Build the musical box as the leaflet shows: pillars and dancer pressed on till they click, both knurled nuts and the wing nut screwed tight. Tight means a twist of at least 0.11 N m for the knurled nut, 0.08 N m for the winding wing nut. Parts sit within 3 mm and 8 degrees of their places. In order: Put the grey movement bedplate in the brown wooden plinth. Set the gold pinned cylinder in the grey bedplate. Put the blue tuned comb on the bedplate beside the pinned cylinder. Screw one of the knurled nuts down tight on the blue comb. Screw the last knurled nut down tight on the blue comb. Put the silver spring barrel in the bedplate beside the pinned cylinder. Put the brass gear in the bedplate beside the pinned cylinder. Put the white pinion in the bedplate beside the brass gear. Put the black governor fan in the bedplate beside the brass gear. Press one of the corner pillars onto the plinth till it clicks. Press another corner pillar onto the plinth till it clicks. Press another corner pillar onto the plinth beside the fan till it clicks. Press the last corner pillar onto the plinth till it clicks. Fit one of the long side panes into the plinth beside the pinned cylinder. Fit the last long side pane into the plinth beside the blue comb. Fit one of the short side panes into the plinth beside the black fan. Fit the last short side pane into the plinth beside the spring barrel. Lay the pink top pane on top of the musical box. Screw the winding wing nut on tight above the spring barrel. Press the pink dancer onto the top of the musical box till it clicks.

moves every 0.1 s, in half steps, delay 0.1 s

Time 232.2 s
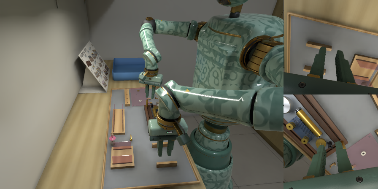C529 R516610439501600500404501529020e515530508 L527608344500600500401500488020e581532302

R408500438499464502500
R406502438499464502500
R409506441499468502500
R412510443499470502500
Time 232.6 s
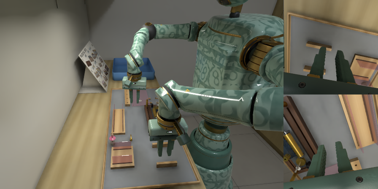C529 R496610425501600500400501503020e514536495 L527608344500600500401500488020e581532302

R436530459499478502500
R461550474498486504500
R483550489
R495538497
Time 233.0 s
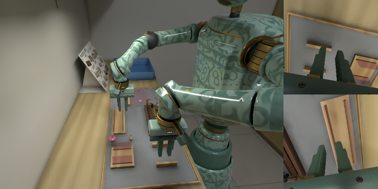C529 R484617417502600500401502488020e516545480 L526608344500600500401500488020e581532302

R500522500
hold
hold
hold
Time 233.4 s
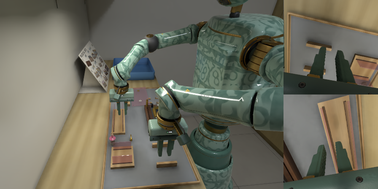C529 R484621417501600500401501488020e517548479 L527608344500600500401500488020e581532302

R501514503
R501528503
R502530501
R500524500
